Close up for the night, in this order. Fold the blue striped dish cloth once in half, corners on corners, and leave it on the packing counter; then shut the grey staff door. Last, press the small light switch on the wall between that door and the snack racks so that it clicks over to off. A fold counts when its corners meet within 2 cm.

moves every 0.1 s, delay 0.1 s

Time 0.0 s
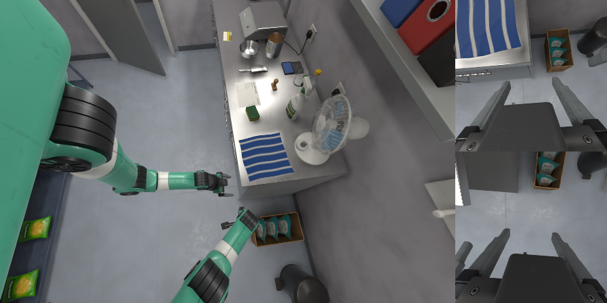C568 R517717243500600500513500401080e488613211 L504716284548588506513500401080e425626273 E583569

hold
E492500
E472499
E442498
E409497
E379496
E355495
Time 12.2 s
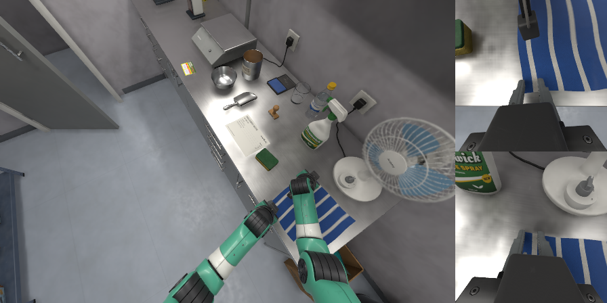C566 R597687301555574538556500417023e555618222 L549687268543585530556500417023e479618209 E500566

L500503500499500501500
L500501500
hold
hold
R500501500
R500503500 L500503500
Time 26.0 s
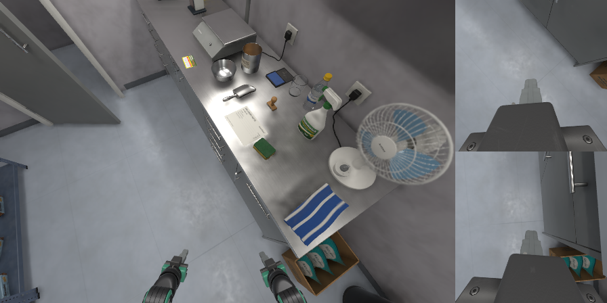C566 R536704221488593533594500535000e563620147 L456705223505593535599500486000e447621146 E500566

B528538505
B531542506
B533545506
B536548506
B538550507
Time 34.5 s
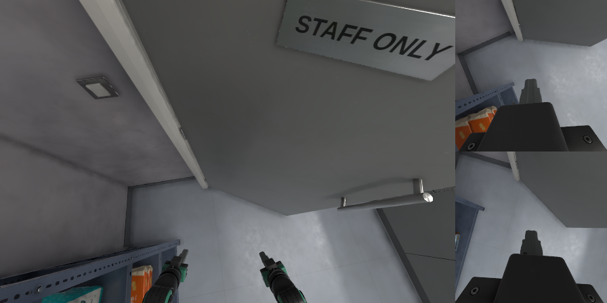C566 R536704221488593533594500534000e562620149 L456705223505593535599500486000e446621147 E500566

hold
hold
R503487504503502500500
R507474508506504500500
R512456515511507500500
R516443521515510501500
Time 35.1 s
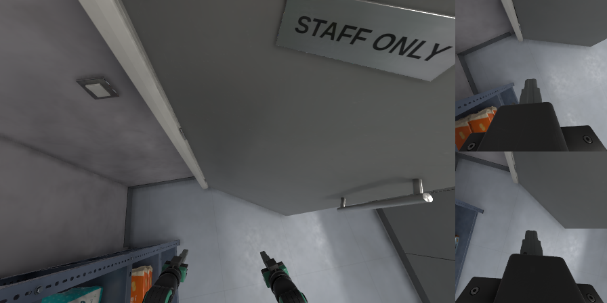C566 R537700222488592537595499532000e562620147 L456705223505593535599500486000e446621147 E500566

R520434526518512501500
R524429530519513501500
R527428534520513500500
R529428538520514500500
R531430541521514500500
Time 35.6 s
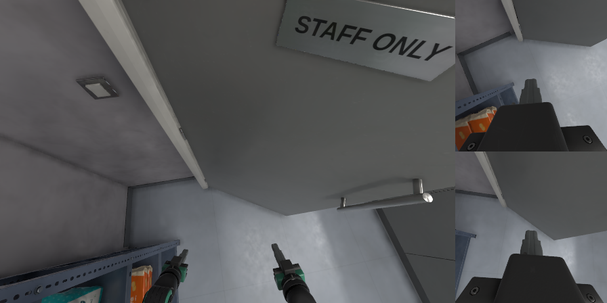C566 R544676232494582557598495517000e557615138 L456705223505593535599500486000e446621147 E500566

R534433543522515500500
R536435544522514499500
R538438545522514499500
R540439545521513499500
R542441547521513500500
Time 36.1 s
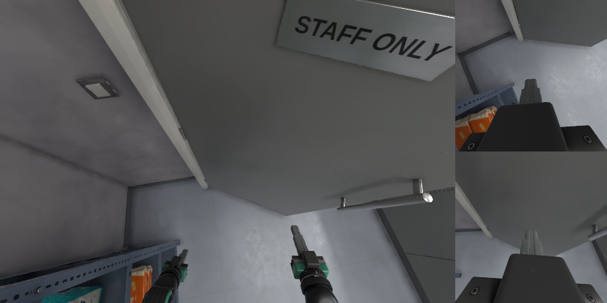C566 R557651248507563577600493497000e544616140 L456705223505593535599500486000e446621147 E500566

R544444549520513500500
R544448551519513500500
R543455553518513500500
R541463553517513500500
R535474550513511501500
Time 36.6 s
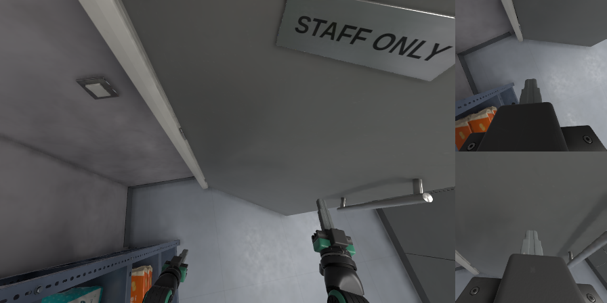C566 R573631268520542588598496479000e541624157 L456705223505593535599500486000e446621147 E500566

R529484544510509501500
R520492535
R514496527
R509499520
R507500517
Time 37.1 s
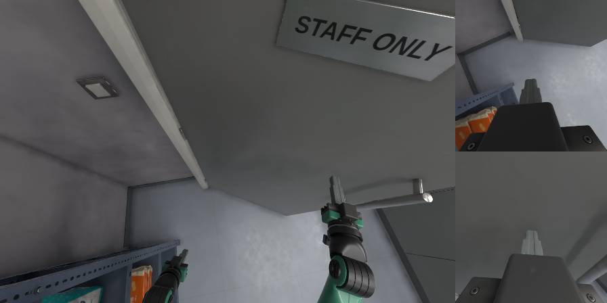C566 R582626282528533590595500470000e547629173 L456705223505593535599500486000e446621147 E500566

R506500515
R505500515
R506500516499499500500
R507500519
R508500525
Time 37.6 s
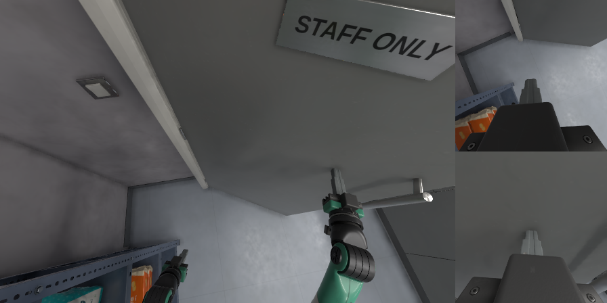C566 R584626288528533590595500470000e549629179 L456705223505593535599500486000e446621147 E500566

R510500531499499500500
R511500537
R512500542499499501500
R513499549498498501500
R513499555497498501500
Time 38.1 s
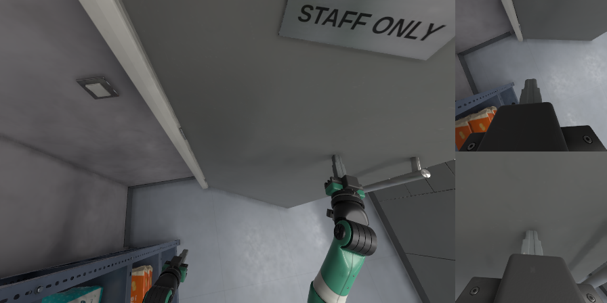C566 R588626301527534590596500471000e553629191 L456705223505593535599500486000e446621147 E500566

R511499558497498501500
R510499560497498501500
R507499560
R505499559498498500500
R503499557498498500500
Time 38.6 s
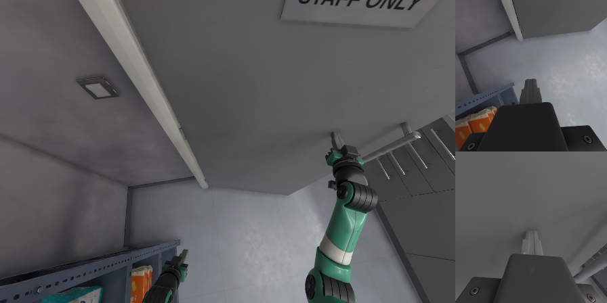C566 R592626323524538589597500474000e559623211 L456705223505593535599500486000e446621147 E500566

R502499554
R500500549499498500500
R499500545
R497500540499498501500
R497500536
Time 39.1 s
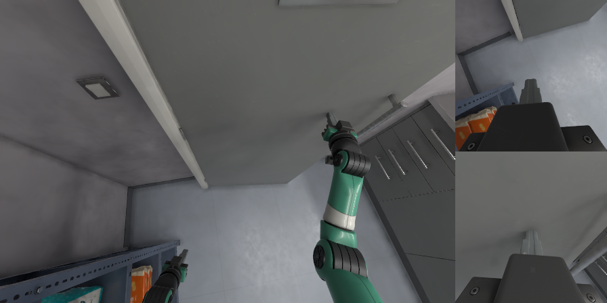C566 R593626343522539589597500476000e563612228 L456705223505593536599500486000e446621147 E500566

R497500532
R497500528499499500500
R497500523
R497500518
R498500511
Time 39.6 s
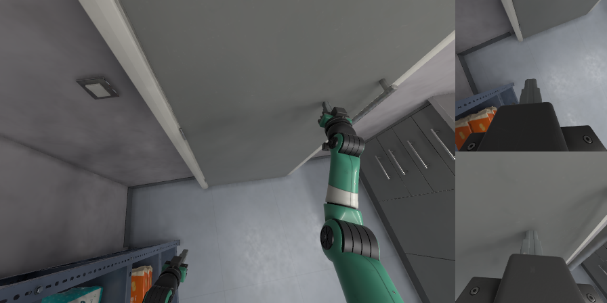C565 R592626354521540589597500478000e564602239 L456705223505593535599500486000e446621146 E500566

hold
hold
hold
hold
R496503489498499500510 L496490507503499500500
R490506476496497500508 L492479516506498500500
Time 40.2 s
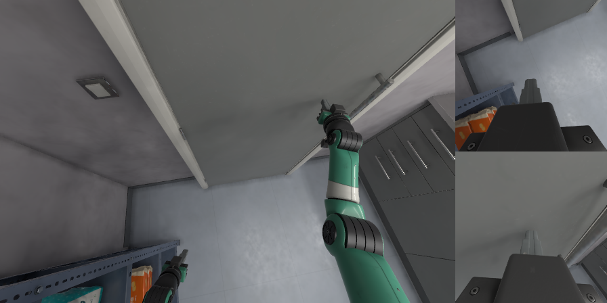C566 R591626356520541589597500478000e564598242 L456705223505593535599500486000e446621147 E500566

R483512459495496500500 L486464527511496500500
R477516446494494499507 L481453535515495501500
R474520437495494498500 L477446542519494501500
R472522433497493498509 L475443545521494501500
R472523432499493498500 L474443547522493501500
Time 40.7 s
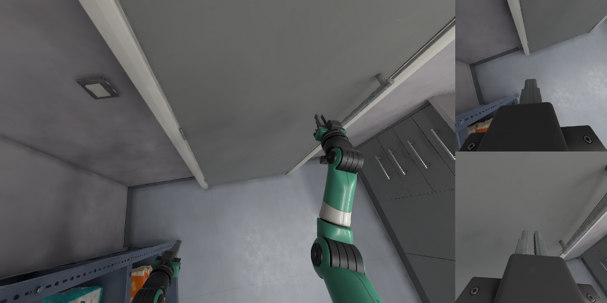C566 R585631340516546587599498483015e561612230 L450690234503586550600502492000e452620145 E500566

R472524433500493498504 L474443548521493502500
R472525433500492498500 L473444549520493502500
R472527433499492498504 L472444550519493502500
R472529433497492499500 L472445550518494502500
R472530434495493499504 L471445552518494502500
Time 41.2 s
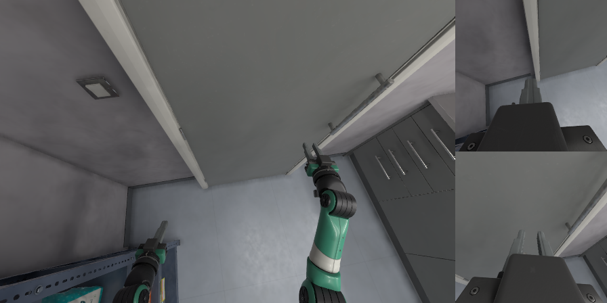C566 R574640314509546588600495493023e555626205 L440669252496571571600505501000e459621149 E500566

R472531434494493499500 L471446553518494502500
R472533435492493499505 L470447553518493502500
R473534435491492499500 L469447553517493501500
R474535437490492499504 L468448552516493501500
R474536439490492500500 L467448552515494501500
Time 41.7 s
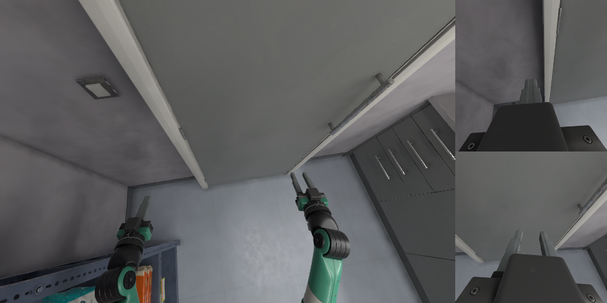C566 R564652290502554584600493503036e550629182 L428649272488553584599506511000e457626162 E500566

R475536440490493500503 L466449551514494502500
R475537442489493500500 L464449550513494502500
R476538443489493499504 L463450550512494501500
R476539443488493499500 L463451550512494501500
R476540443487493499505 L464453552512494501500
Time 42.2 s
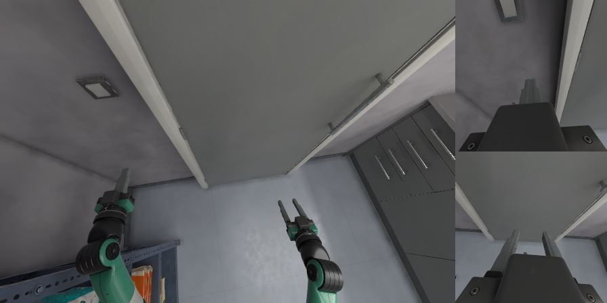C566 R555666267495565576599493513043e545627163 L415630291480537591598505519000e450629181 E500566

R476542443485493499500 L465455553511494501500
R477544443484493499504 L467457556509494500500
R476546443483493499500 L470461559506494499500
R476548442481492498504 L473465562504494498500
R477549442480492498500 L478471565499494498500
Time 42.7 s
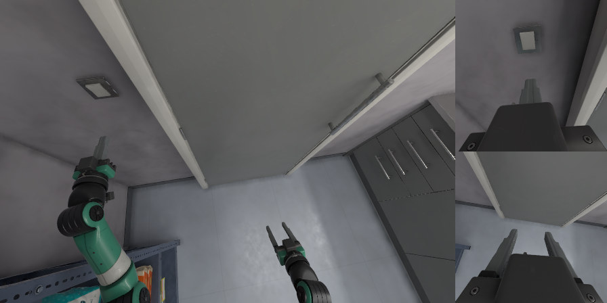C566 R546682246489578561597495523056e546622149 L402613312473526593596502527000e441626203 E500566

R478549444479492497503 L482477567495495497500
R480545450481493497500 L487483564493497497500
R483540457484494497500 L490488558493498497500
R486532466488496498500 L493493547
R490524474491497499500 L496496536496500499500
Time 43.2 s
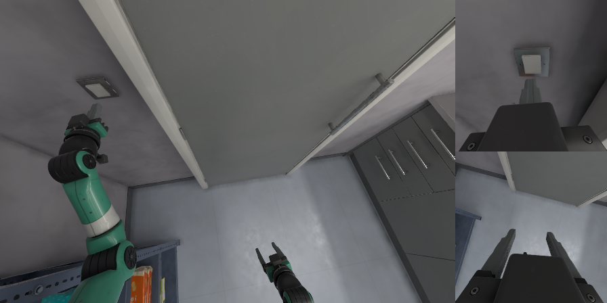C565 R538699226488591540595499532059e556620146 L395606336470532590595500532000e434613227 E500566

R493515483 L498499522
hold
hold
hold
L500500501
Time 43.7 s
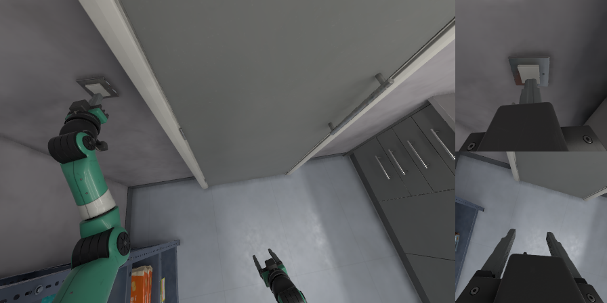C566 R536704221488593534594500534059e562620148 L395605343470534589595500532000e432605234 E500566

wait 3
L499500502
L497500503
L495500505
L495500506
L495499506
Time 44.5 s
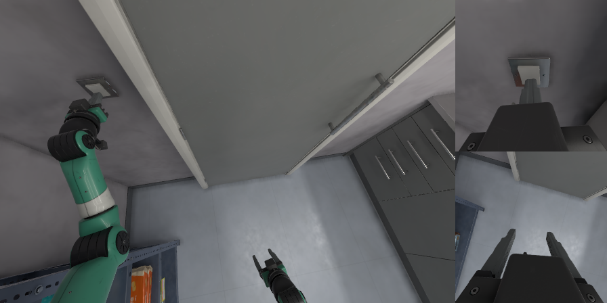C566 R536704221487593534594500534059e562620148 L394605344470534589595500532000e431604235 E500566

L495499505
L496499504
L497500504
L498500504
L498500504
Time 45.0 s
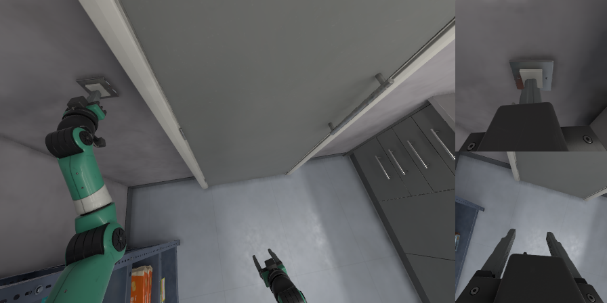C566 R536704221487593534594500534059e562620148 L392605346470534589595500532000e430602237 E500566

L499500504
L499499504
L499500505
L499500505
L499500504
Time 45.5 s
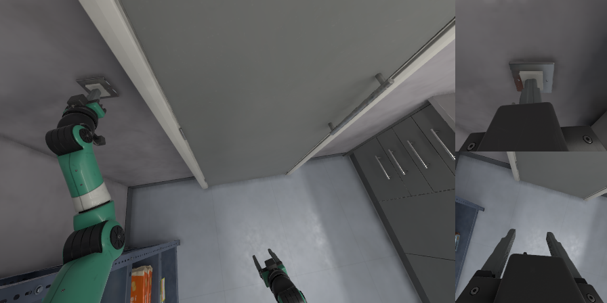C566 R536704221487593534594500534059e562620148 L392604348470534589595500532000e430601238 E500566

L499500505
R500500501 L499500506
L499501505
L499500505
L500499501
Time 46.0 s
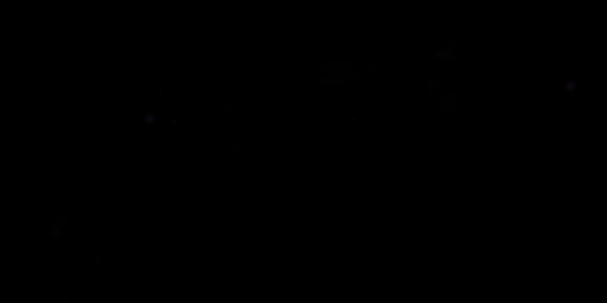C566 R536704221487593534594500534059e562620148 L392604349470534589595500532000e430600239 E500566

L500500501
hold
hold
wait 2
L502501489500500500510
L504502476501499500520
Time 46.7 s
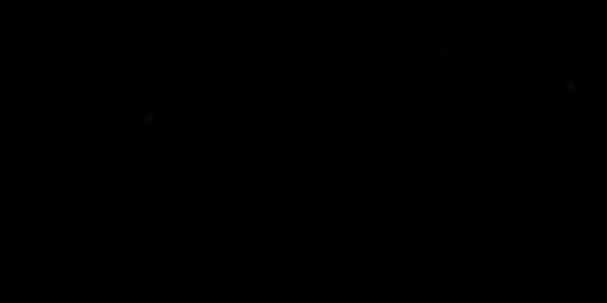C566 R536704221487593534594500534059e562620148 L392604349470534589595500532000e430600239 E500566

L507504458502498500500
L509508443504497501533
L510512435505497501500
L511517432505497502517
L511523432504497501500
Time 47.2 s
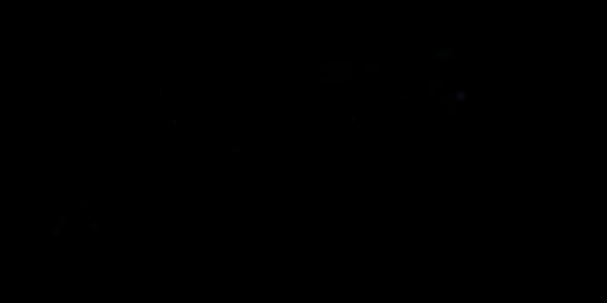C566 R536704221488593534594500534059e562620148 L394607332467531589594500535040e433612227 E500566

L511528434502497501510
L510531440500497499500
L509531447498498499504
L507527458497498498500
L505522469497499499500
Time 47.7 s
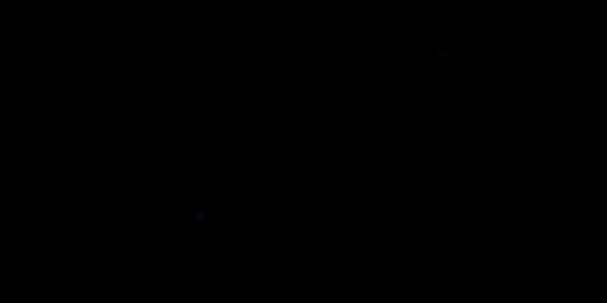C566 R536704221488593534594500534059e562620148 L398617309464530588593500538060e441625205 E500566

L503515481497499499500
hold
hold
hold
hold
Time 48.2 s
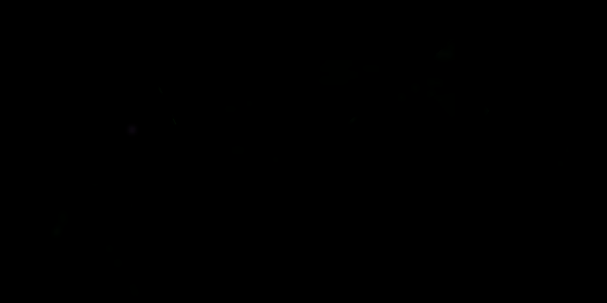C566 R536704221487593534594500534059e562620148 L399622302463532587592500539060e443627198 E500566

hold
hold
hold
hold
hold
